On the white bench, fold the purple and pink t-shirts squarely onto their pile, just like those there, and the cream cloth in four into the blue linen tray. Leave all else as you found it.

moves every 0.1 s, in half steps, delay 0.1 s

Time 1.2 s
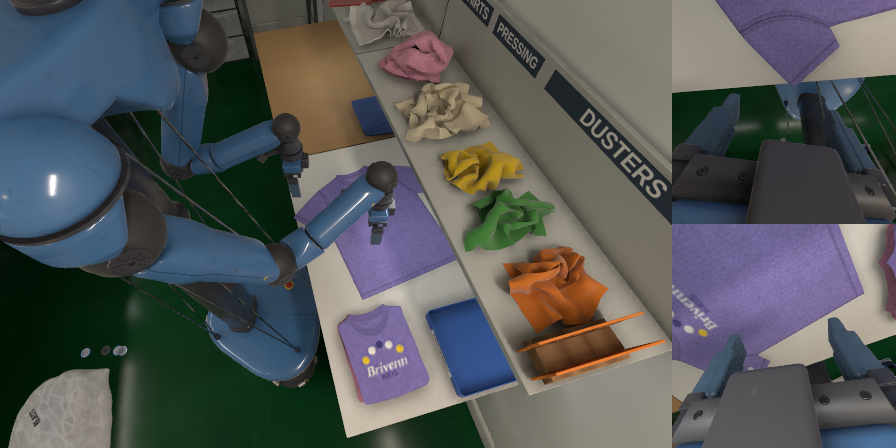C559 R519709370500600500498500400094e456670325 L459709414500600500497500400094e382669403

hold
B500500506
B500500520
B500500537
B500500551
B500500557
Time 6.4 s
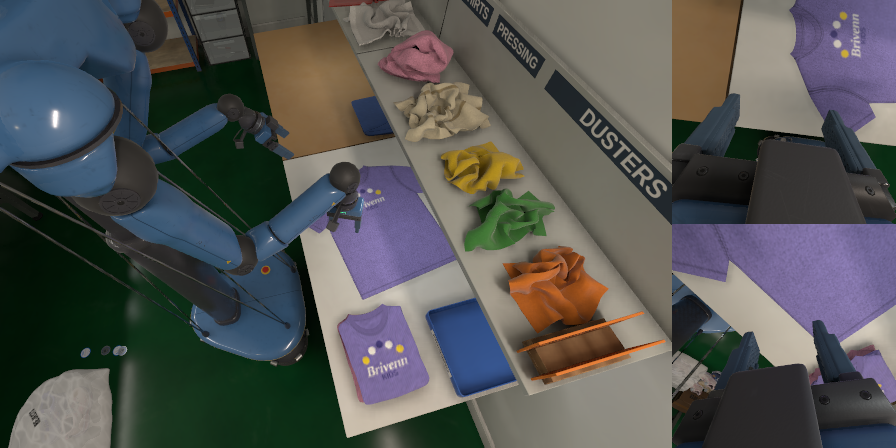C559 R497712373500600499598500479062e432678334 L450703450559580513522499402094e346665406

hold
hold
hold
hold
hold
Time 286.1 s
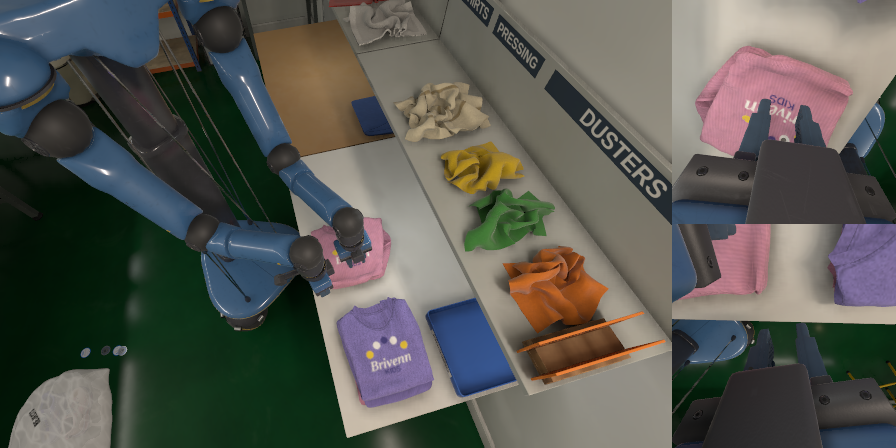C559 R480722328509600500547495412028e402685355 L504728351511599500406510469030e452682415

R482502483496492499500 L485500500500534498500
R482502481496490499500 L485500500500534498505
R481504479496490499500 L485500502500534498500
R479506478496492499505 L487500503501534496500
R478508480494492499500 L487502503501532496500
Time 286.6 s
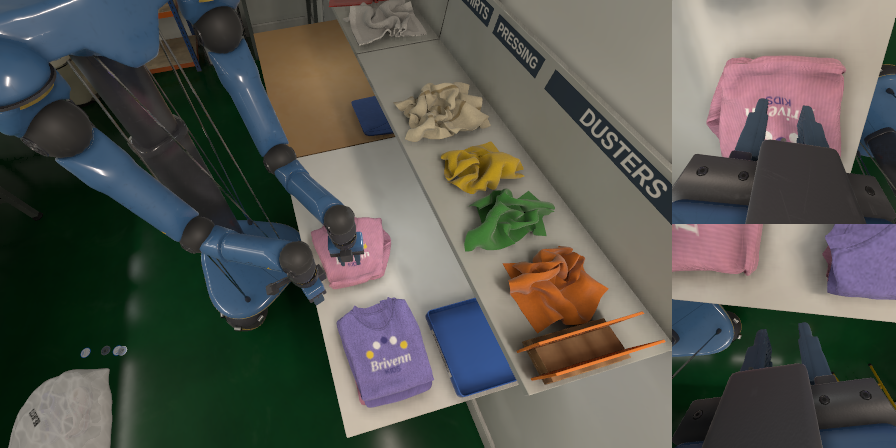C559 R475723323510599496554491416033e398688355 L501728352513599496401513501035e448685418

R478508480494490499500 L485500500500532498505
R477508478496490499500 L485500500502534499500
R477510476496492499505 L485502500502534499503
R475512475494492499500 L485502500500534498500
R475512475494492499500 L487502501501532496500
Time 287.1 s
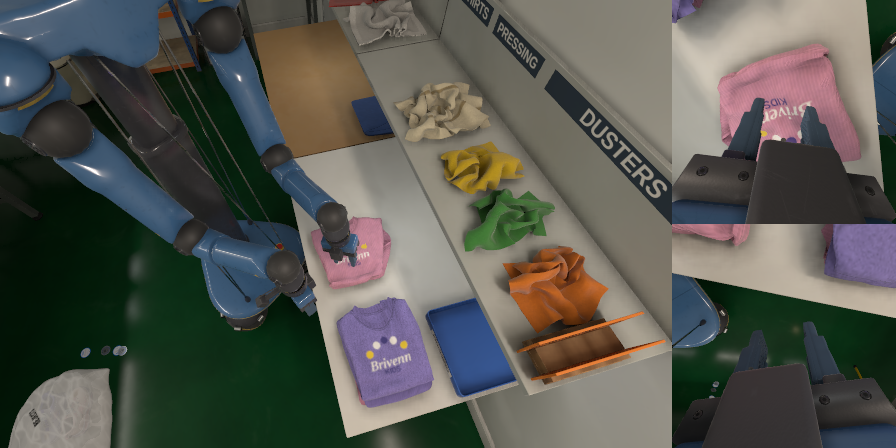C559 R468726317512599493561487422043e392690355 L497728352514599494407515533043e446688421

R477512478496492499500 L487502503501530496500
R478512480496492499503 L487502503500528498503
R483508485496494499500 L491502502500522498500
R488506489498496500500 L494502500500514500500
R493504494 L498500500500506500500
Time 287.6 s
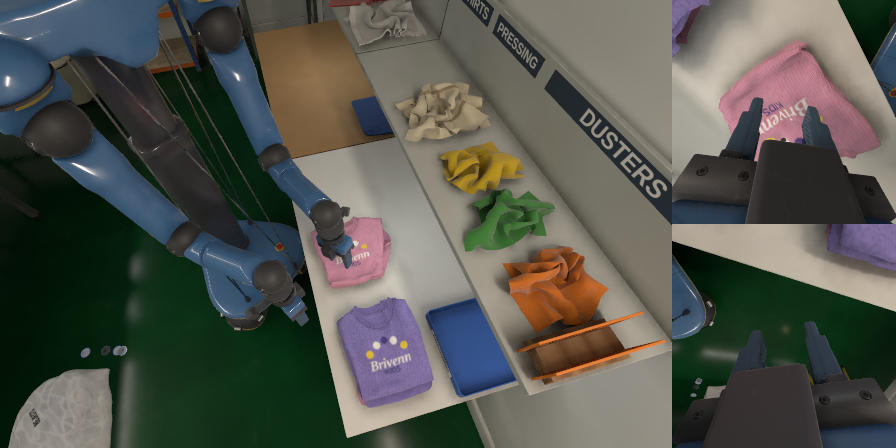C559 R462729311514598490566483427046e387693355 L493729353514599490420517557046e443690424

hold
hold
hold
B500499502
B502495510
B504490520
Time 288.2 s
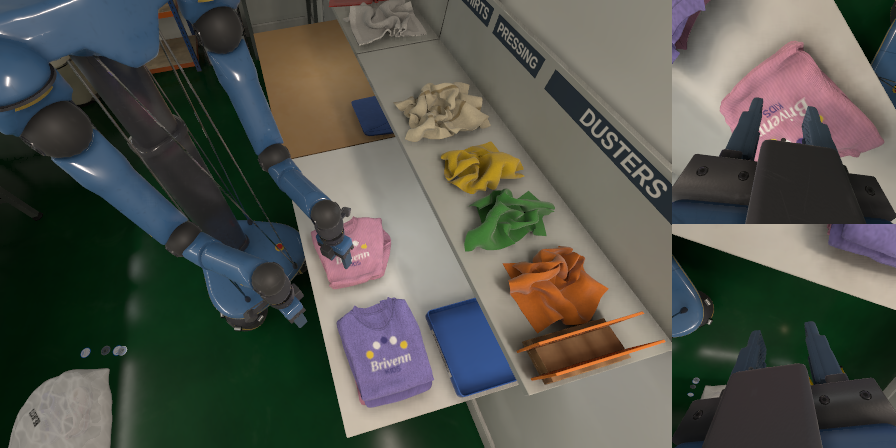C559 R462729311514598490567483428046e386693355 L493729353514599490421517559046e443690424

B506486530
B508481539
B510477548
B511473557
B513470563
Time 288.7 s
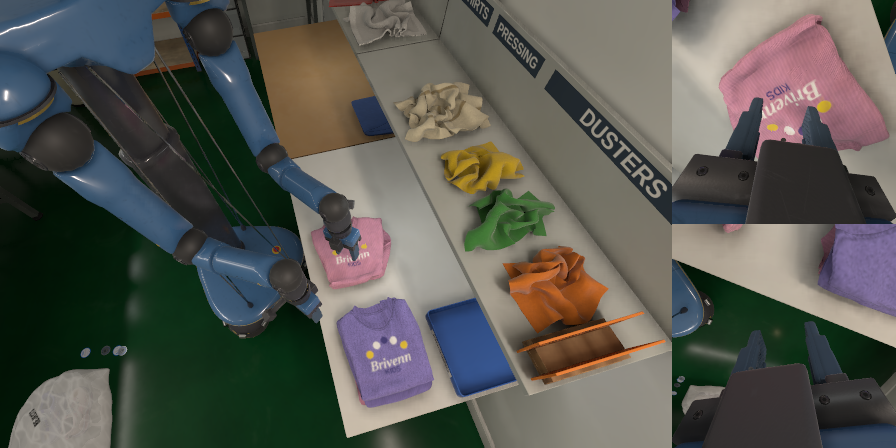C559 R474729314515598492576483437046e394693348 L500729360515598492414517548046e441690424

B514468569
B515466573
B516465576
L500500500 B517464577
B517464577
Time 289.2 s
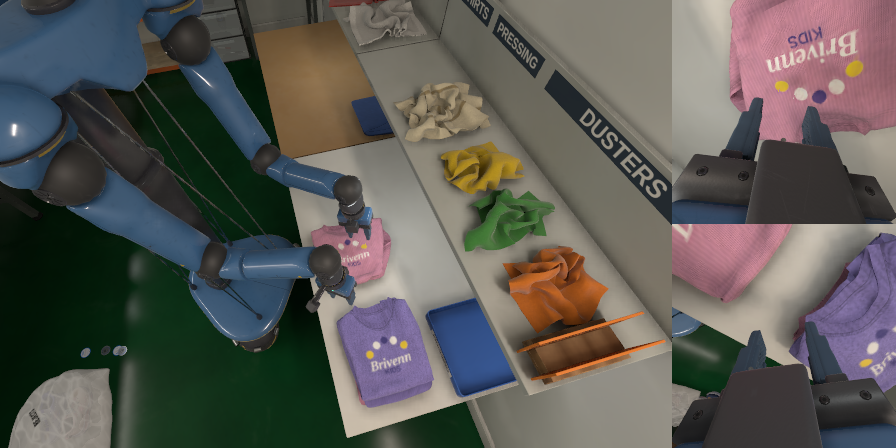C559 R497729326517598496590483460046e411693337 L510729377517598496404517524046e436690423

B516464576
B515466573
B514468568
B513471563
B511474557
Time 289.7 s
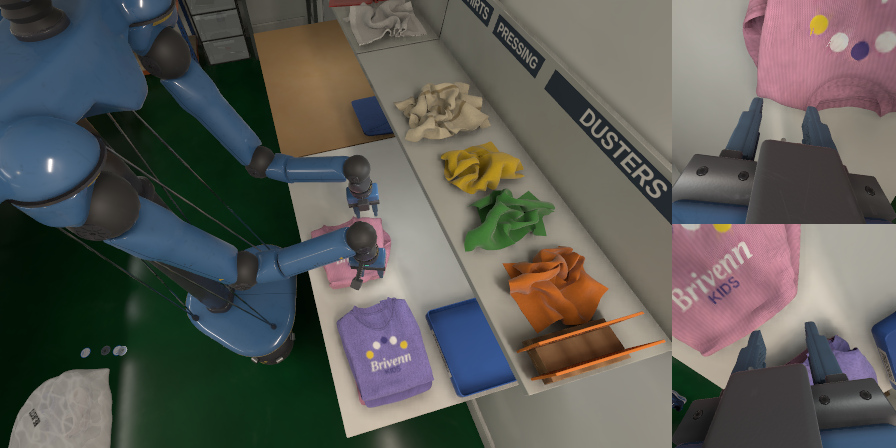C559 R518729345517598501598483487046e432693331 L516729397517599501402517496046e432690420

B510477548
B508481539
B506486530
B503491520
B501495510
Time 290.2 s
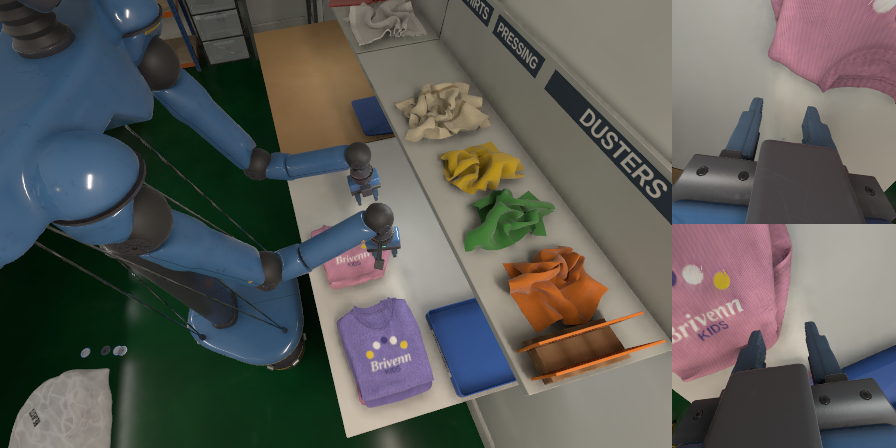C559 R528730359517599504598483504046e446693331 L517729410517599504404517478046e430690418

hold
hold
hold
hold
L515508483500504500500
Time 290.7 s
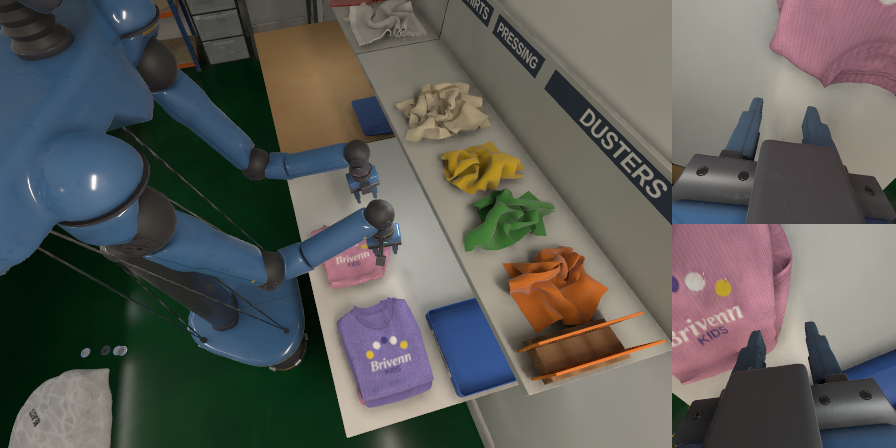C559 R529729361517598504598483506046e447693331 L516729412517598504404517477046e429690418

L531518466500506500500
L540534456502510500500
L540546454502514500500
L530554464501514502500
L516556477501514502500
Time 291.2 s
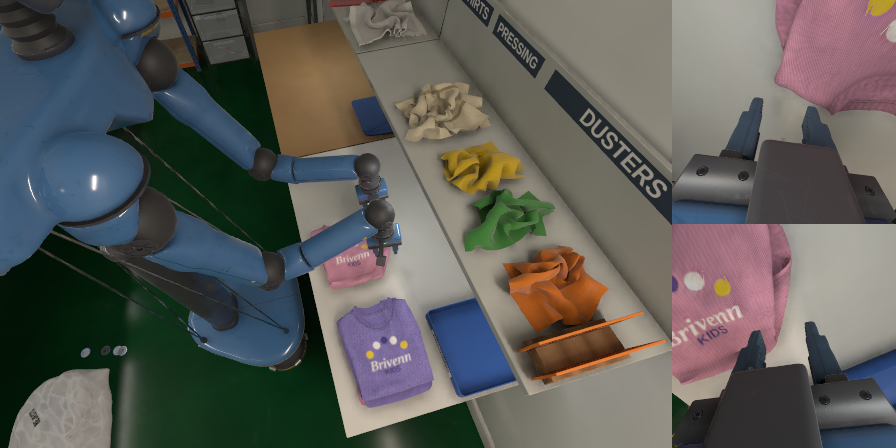C559 R529729360517598504598483506046e447693331 L524736403516599504403517484046e436686414

L507550489501512504500
L501538496499508504500
L500520498
L500506500500502500500
hold
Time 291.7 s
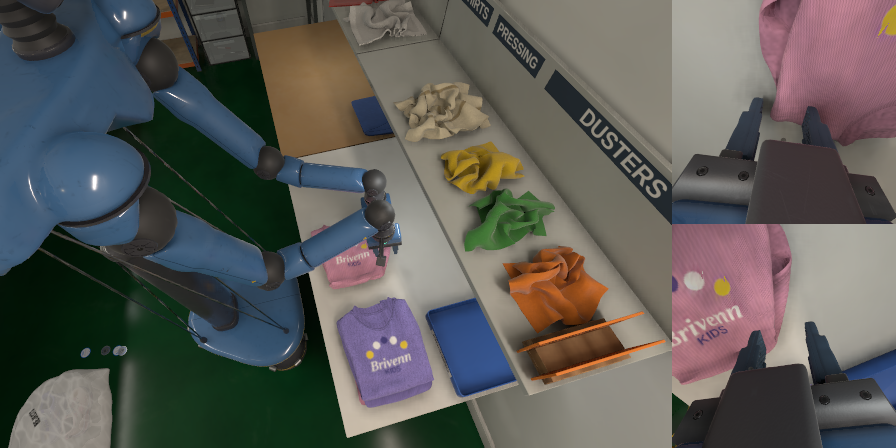C559 R529729360517598504598483506046e447693331 L527748399513599503401513493046e441683413

hold
L498500500
hold
L498500500
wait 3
L500500500
L500502500
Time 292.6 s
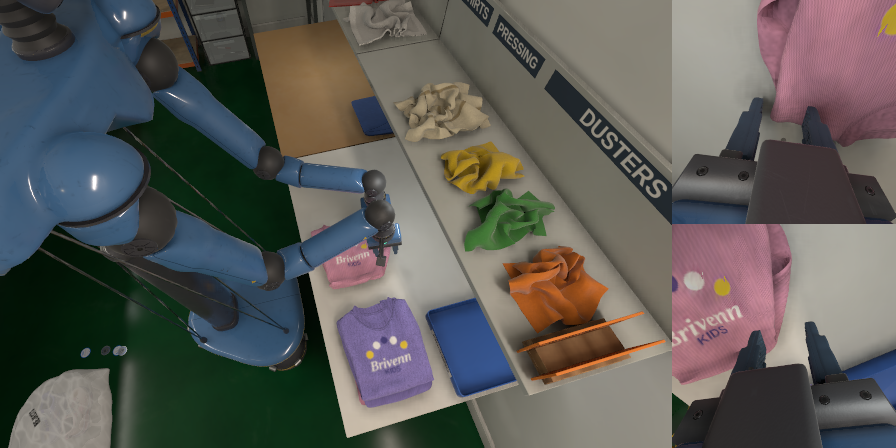C559 R529729360517598504598483506046e447693331 L526748399513599503401513494046e440683413

hold
hold
L500502500500500500494
hold
hold
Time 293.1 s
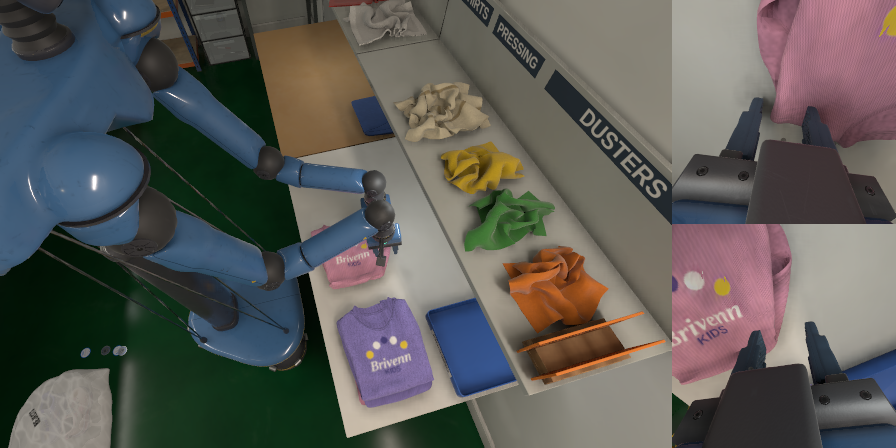C559 R529729360517598504598483506046e447693331 L526749399513599503401513494046e441683413

hold
L500502500
hold
L500502500500500500494
hold
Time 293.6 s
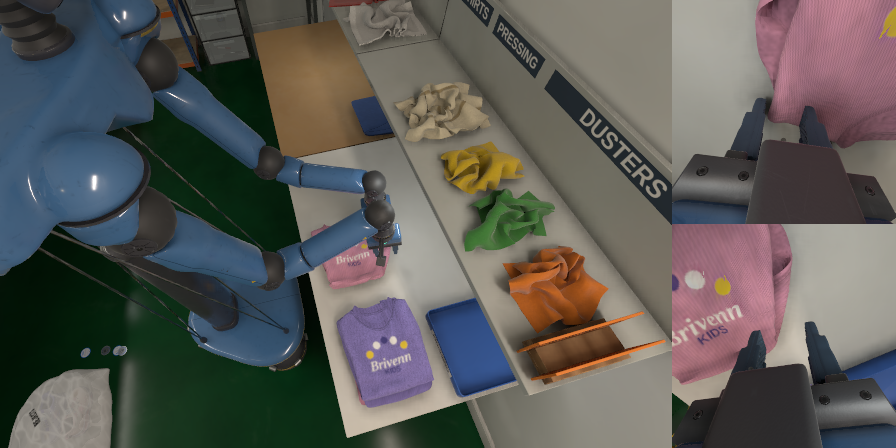C559 R529729360517598504598483506046e447693331 L526749399513599503401513494034e441683413

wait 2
L500502502500500498493
hold
L500502500
hold
L500502500500500500495
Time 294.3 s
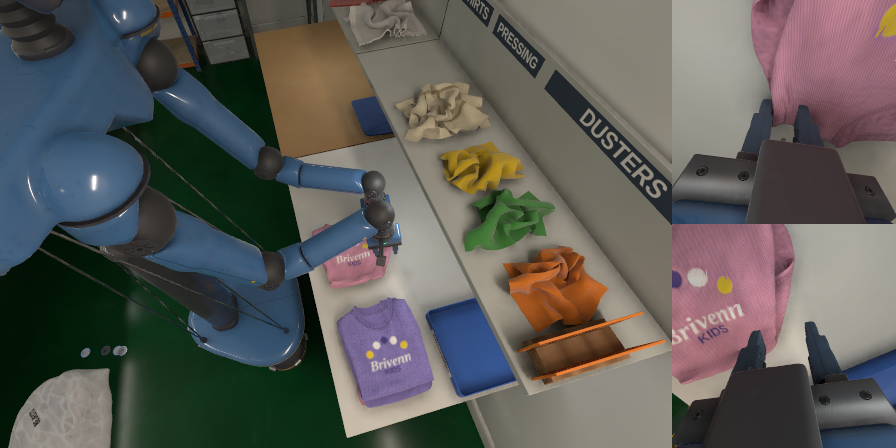C559 R529729360517598504598483506046e447693331 L526749399514599503401514494027e440683413

hold
hold
hold
L502502500500500500494
hold
L500502500
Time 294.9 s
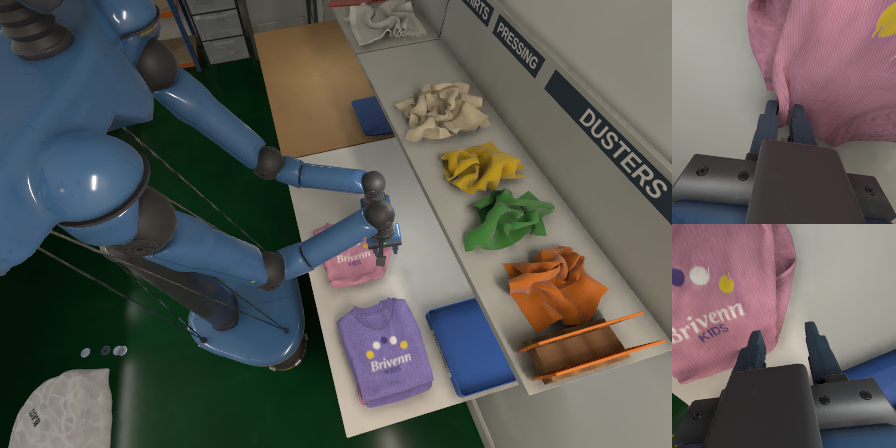C559 R529729360517598504598483506046e447693331 L526750399513599503401514494016e441683413

hold
L500502500500500500494
hold
hold
L502504500
L500504500500500500494
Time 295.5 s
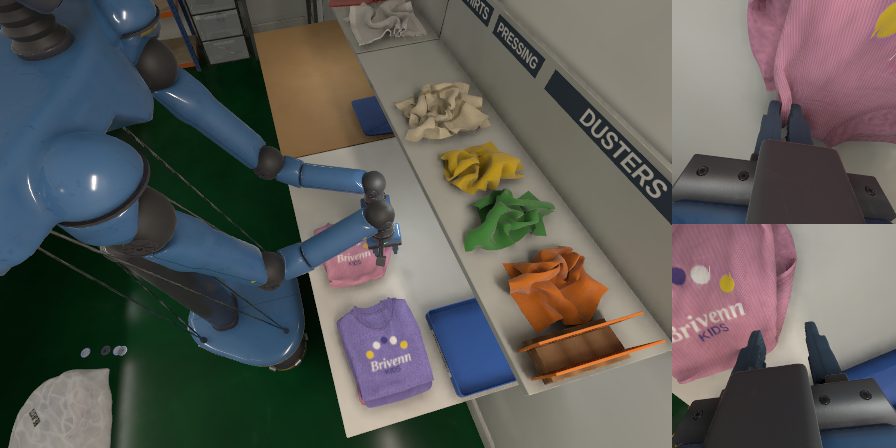C559 R529729360517598504598483506046e447693331 L526750399513599503401513494011e441683413

L500502500500500500494
hold
L500504502
hold
L500504500500500500490
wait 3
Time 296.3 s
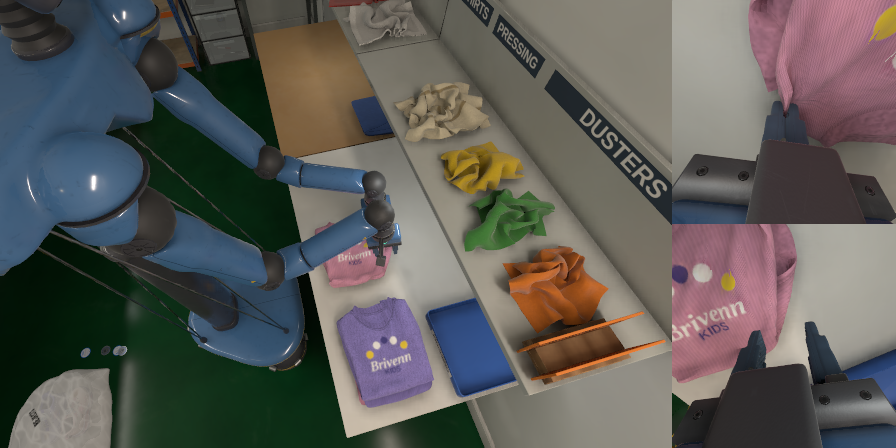C559 R529729360517598504598483506046e447693331 L527750399513599503401514494004e441682413

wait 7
L494486500
L489464501
L484440500
L474422498
L466418496501496494500
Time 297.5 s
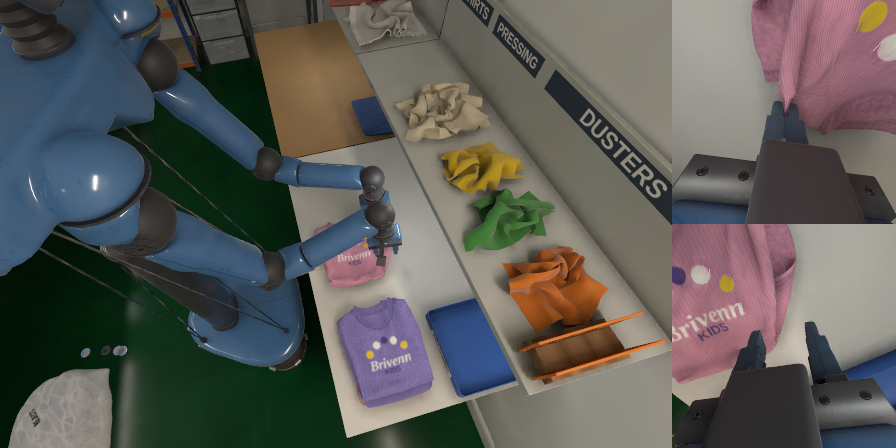C559 R529730360517598504598483506046e447693331 L525744400514599503401514494004e438685413

L462420495503494488500
L456424493503494486500
L452428492503492486500
L445434490502492484500
L440442491502492482500
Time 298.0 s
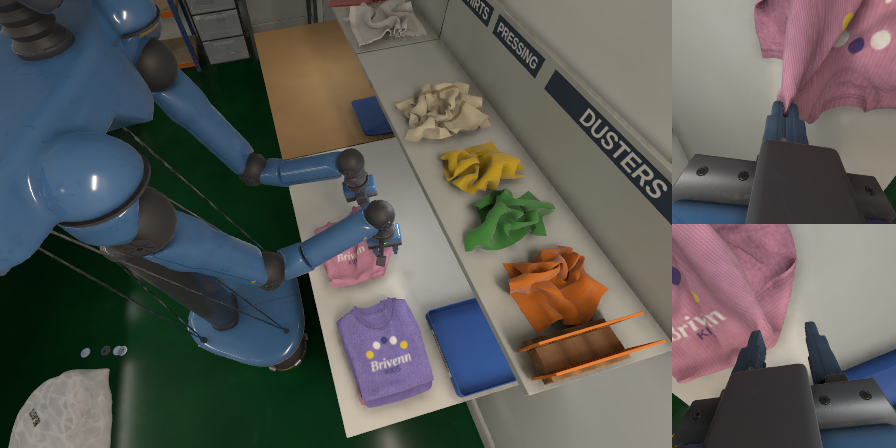C559 R529729360517598504598483506046e447693331 L514720398524597506404525489004e427691413

L440452491502492482500
L442460492501494486500
L452472492502496490500
L467482494502496492500
L482492498
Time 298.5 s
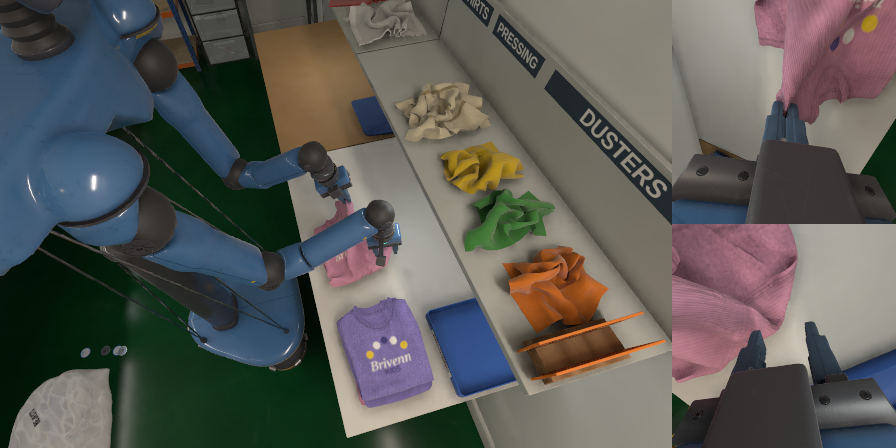C559 R529729360517598504598483506046e447693331 L498708396538592509409539484004e412696414

hold
L500500500
hold
L500500500500500498500
hold
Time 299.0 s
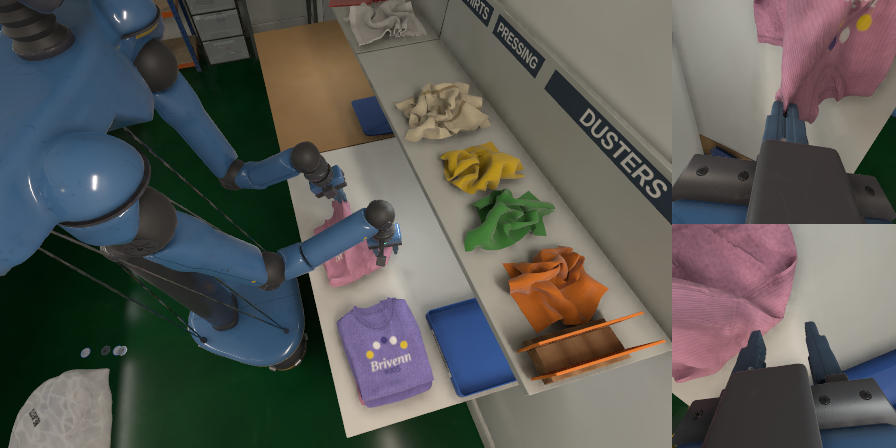C559 R529729360517598504598483506046e447693331 L496707396539592509410540483004e411697414

hold
hold
R505502522500494500500 L498498500496500499500
R511504546500486500500 L498498501490502498500
R514512567502480499500 L497500503486502497500
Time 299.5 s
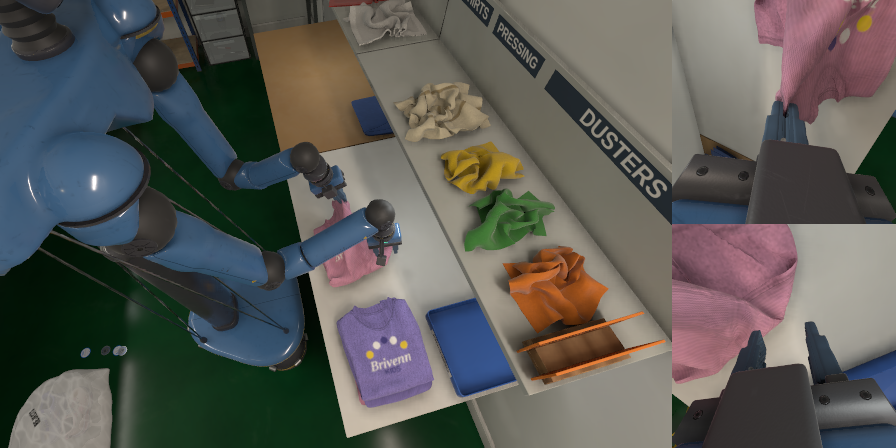C559 R529730362517598505598483508046e447692331 L496707395540591509410541483004e410697414

R515522582502476499500 L495500505484504496500
R507532580502474499500 L493500504483504496500
R501538572504474499500 L491500504481504495500
R496546559504480499500 L493498504481504495500
R495550546504486499500 L493498504483504496500
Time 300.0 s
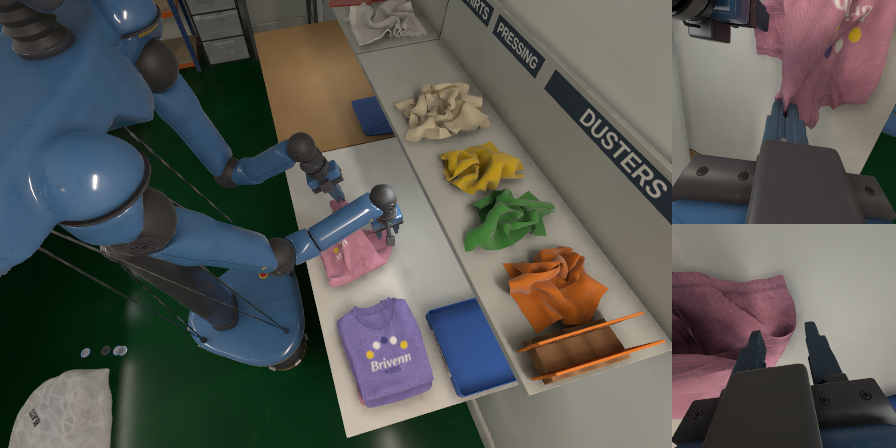C559 R532737382516598510594482529046e453688339 L494707397543590493411541480004e405698418

R496544534504490499500 L493498502486502497500
R495532521502492500500 L496500501490502498500
R496518509 L498500501494502499500
hold
R500500500
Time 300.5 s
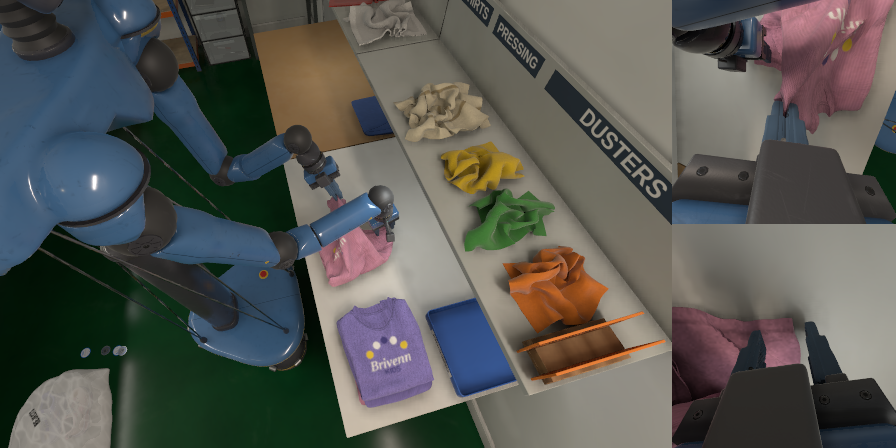C559 R531747391514598513591482537046e454687342 L493707397544588481411540477004e401699420

hold
hold
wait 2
R494504499497502503500
R486508497496504507500
R484508496493504511500
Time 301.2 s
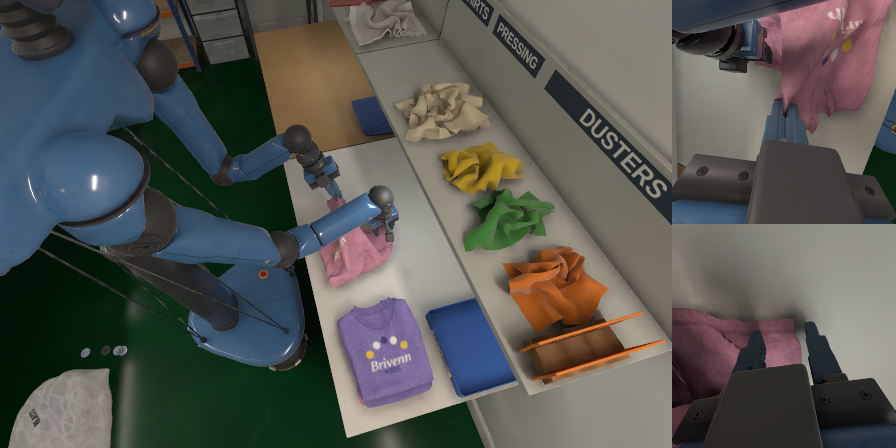C559 R530748391513598512592484536046e454687342 L493707397544588481411540478004e401699420

R486508497493502511500
R492504498497502505500
hold
hold
hold
R500502500
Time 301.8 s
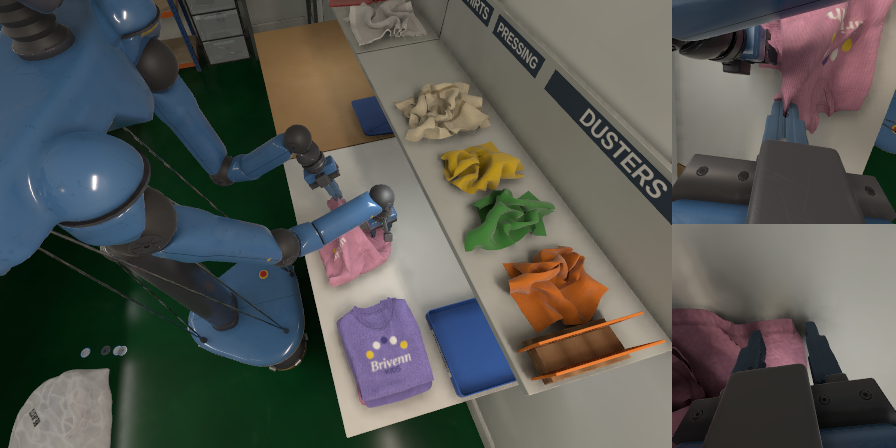C559 R528749390507599509593490535046e455686344 L493707397544588481411540478004e401699420

R500504502
R500506502
R500508500
R500508500500500500494
R500506500
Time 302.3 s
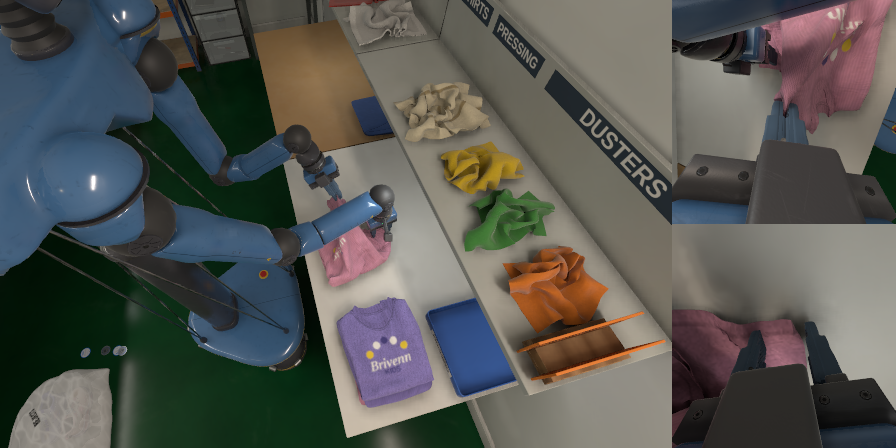C559 R528750390507599508593490535046e456685344 L493707397545588481411540478004e401699420

hold
hold
R500506500
hold
R500506500500500500493
hold
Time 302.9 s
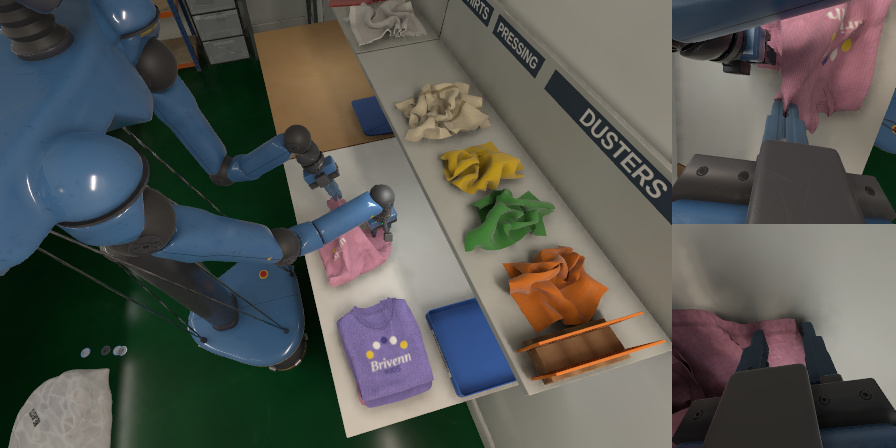C559 R528750390507599508593491535040e456685344 L493707397545588481411540478004e401699421

hold
hold
R502506500502500499494
hold
R500506500
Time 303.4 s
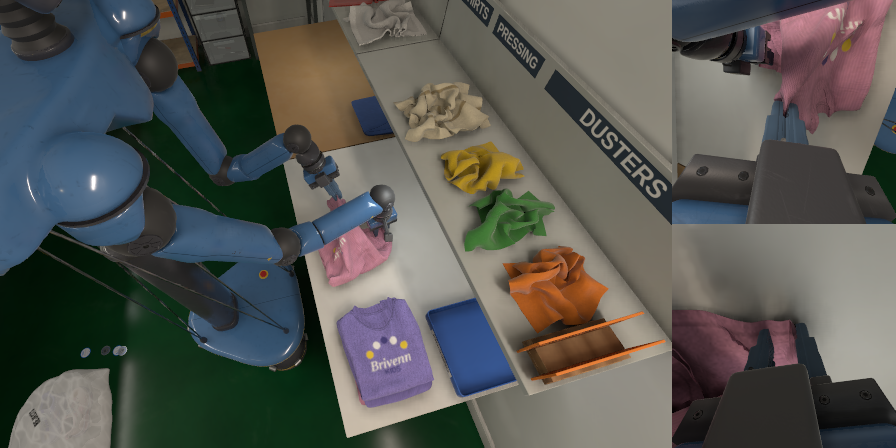C559 R528750390507599509593490535028e456685344 L493707397545588481411540478004e401699420

hold
R500508500500500500495
hold
R500506500
hold
R500506500500500500494
hold
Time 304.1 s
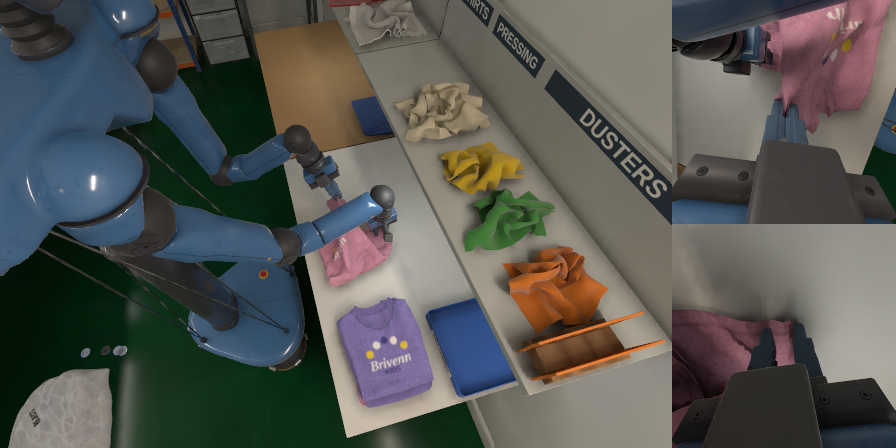C559 R528750390507599509593491535023e456685344 L493707397545588481411540478004e401699420

hold
hold
R500506500500500498494
hold
hold
hold
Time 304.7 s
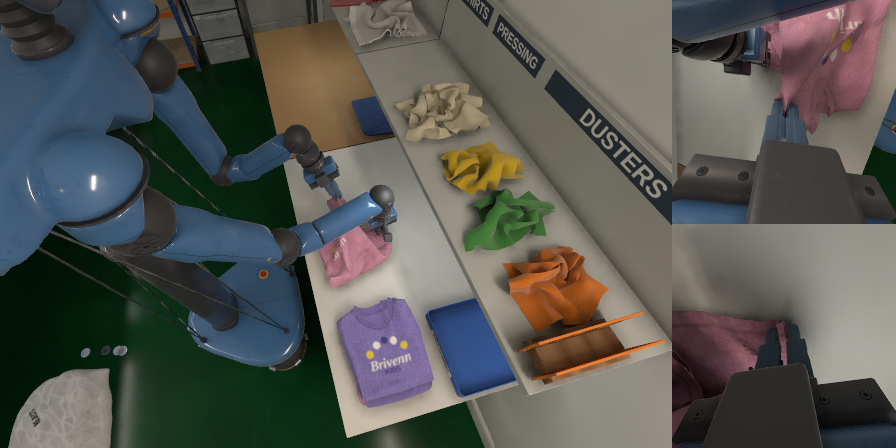C559 R528750390507599509593490535011e456685344 L493707397545588481411540478004e401699420

R500508498500500500494
R500506498500500500494
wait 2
R498508500
hold
R499506498
hold
R498506500500500502500
hold
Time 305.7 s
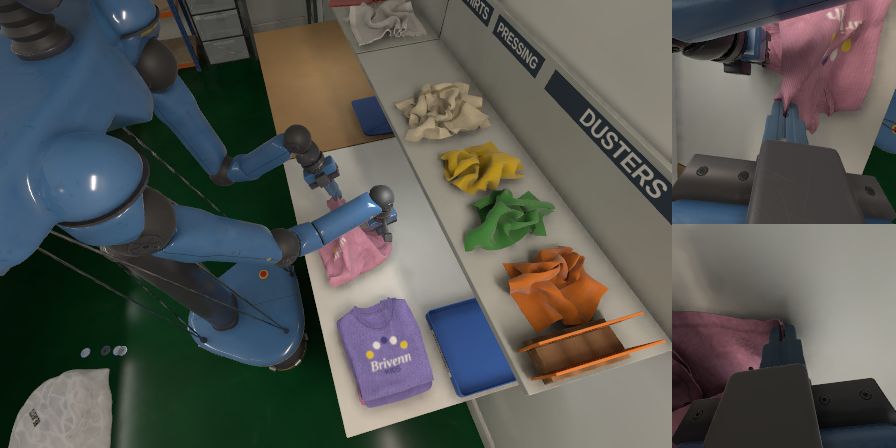C559 R528750390508599509593490535004e456685344 L493707397545588481411540478004e401699420

hold
R499508498
hold
R498506500
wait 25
R499508498
hold
hold
R498506500
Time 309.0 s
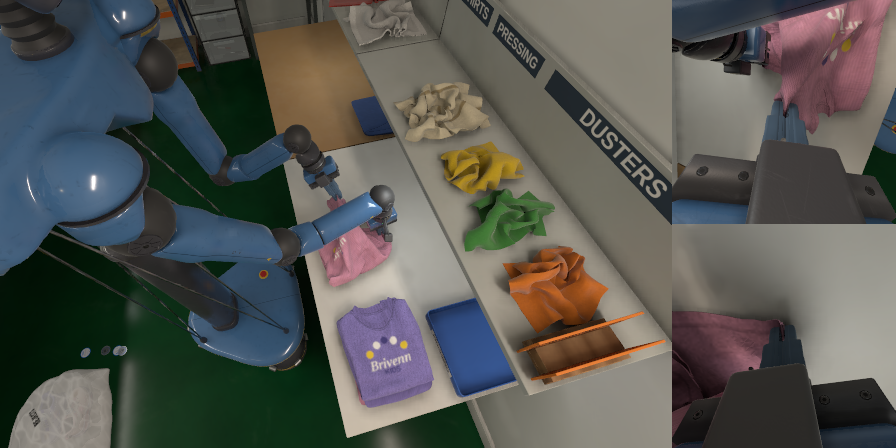C559 R528750390507599509593490535004e456685344 L493707397545588481411540478004e401699420

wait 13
R498490493500506498500 L500498506
R497470487503514497500 L501496513502498499500
R499448481505524495500 L500492516
R496432476506530493500 L497490520505498497500
R494434474506532491500 L497490522
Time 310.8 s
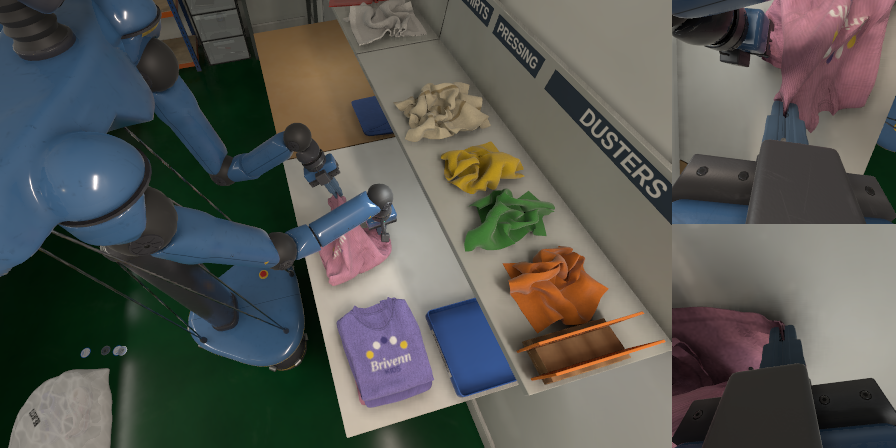C559 R528744388511599510596487525004e452688341 L493706400545588483412541477004e401699421

R496442476506532491500 L497490522505498497500
R497452479508534494500 L499492520505498497500
R497460481509534496500 L501492519505498497500
R496466483511532499500 L501492519
R496468484511532497500 L500492518502498499500
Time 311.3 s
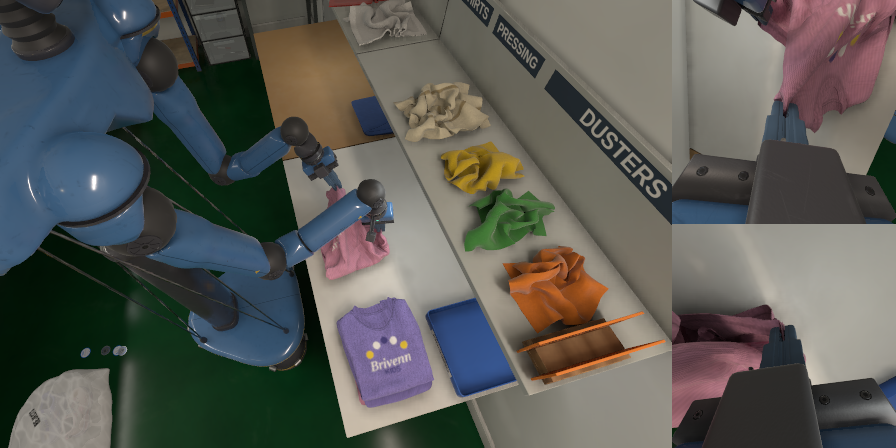C559 R526729381521597512598480492004e446692337 L493704406548587487413544478004e400699421

R494470484509532496500 L500494518504496499500
R494472484509532496500 L500494516505496497500
R495474486509532496500 L500492516
R495476486509532496500 L500494516504498499500
R495476486511532497500 L502494517505496497500
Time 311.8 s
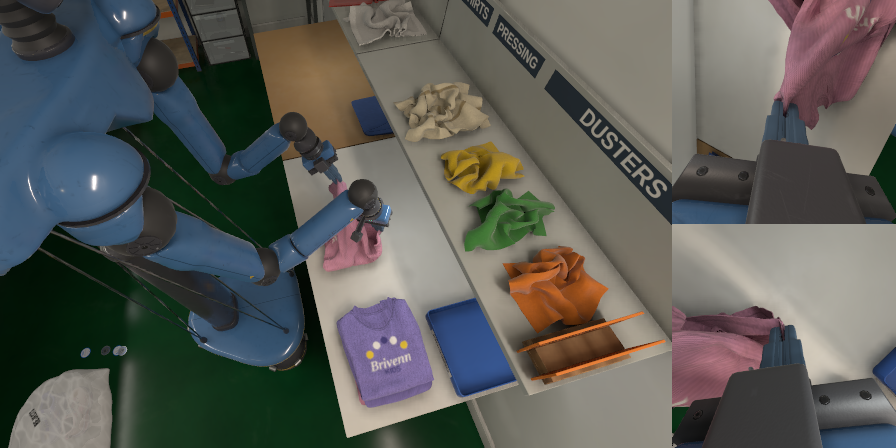C559 R525720377529595514589479461004e442694334 L493702411549587491414546477004e400699422

R495478486511532497500 L502492517
R495480486509532498500 L502492517502498499500
R495478486509532498500 L500492516504498499500
R495478486511532497500 L500492516505498497500
R495478486513532497500 L502492517505498497500
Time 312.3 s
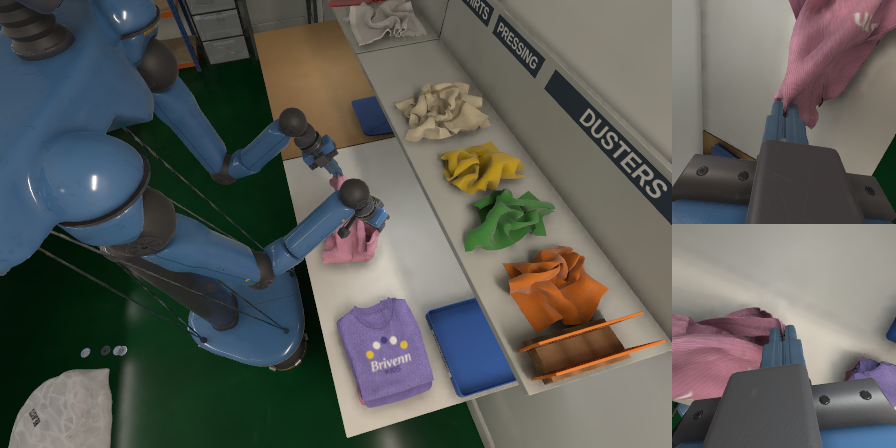C559 R523714373536592513572481433004e439695332 L493700415551586495416548477004e401699422

R495478486513532497500 L502492517503496497500
R495478486515530498500 L502490517503496497500
R495480486515530500500 L502490517503498497500
R495480486515530500500 L502490515505498497500
R495480486517530498500 L502490515505498497500
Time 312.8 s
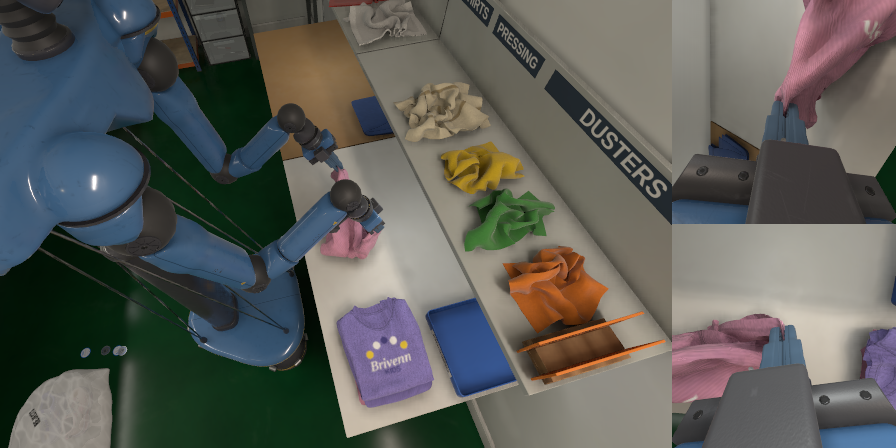C559 R522709370542590513551489415004e436696330 L494698420553585499417551477004e401699422

R496480484517530498500 L502488517503498497500
R496480484515530498500 L502488517503498497500
R497482487515530500500 L502490515503498497500
R497482489516530500500 L502490515503496497500
R497482487517530498500 L502490517503496497500
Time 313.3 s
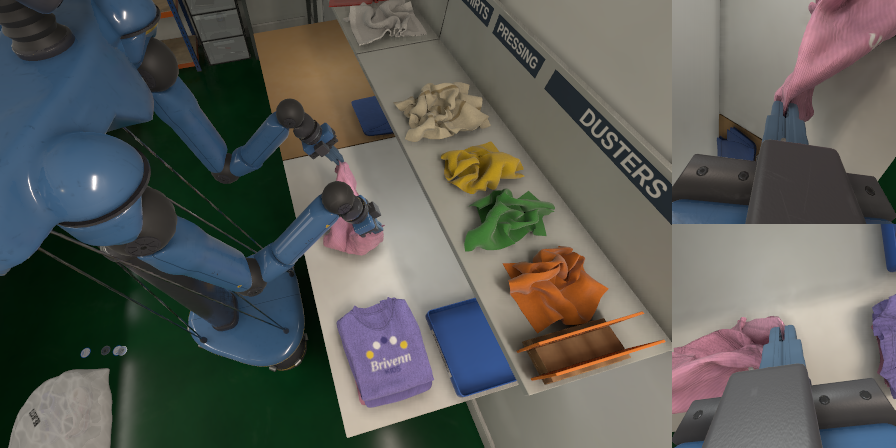C559 R521703366548587514521504402004e434697328 L495695424555583503419554477004e402699423

R497484487515530498500 L502490517505498497500
R499484487515530498500 L502490515505498497500
R499484487517530498500 L502490515503498497500
R501484488516530500500 L502490517503498497500
R503484488518528500500 L502492517503498497500
